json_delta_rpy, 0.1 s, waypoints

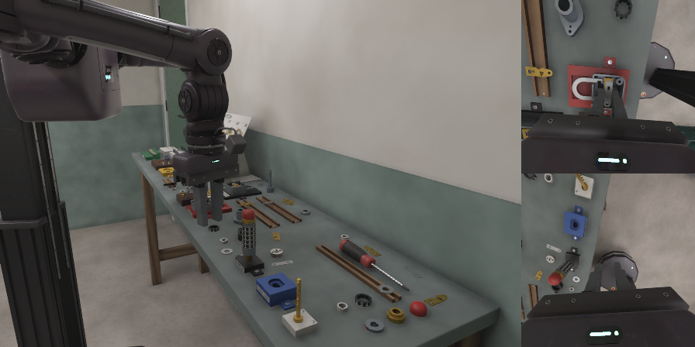R 382 -360 171, 0 0 -100, -77 -64 0, 23. L 338 123 49, 5 -13 -99, -94 -34 0, 12. Base. Camera 409 -974 411, 10 96 -26, 99 -11 -1

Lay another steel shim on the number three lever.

{"right": {"position": {"x": -0.3, "y": -0.8, "z": 0.0}, "rotation": {"roll": 0.1, "pitch": 0.3, "yaw": 0.5}}, "left": {"position": {"x": -0.1, "y": -0.8, "z": -6.0}, "rotation": {"roll": 0.0, "pitch": 0.0, "yaw": 0.8}, "grip": 0.08}, "base": {"forward": -0.3, "left": 0.4, "turn_left": 0.0}}
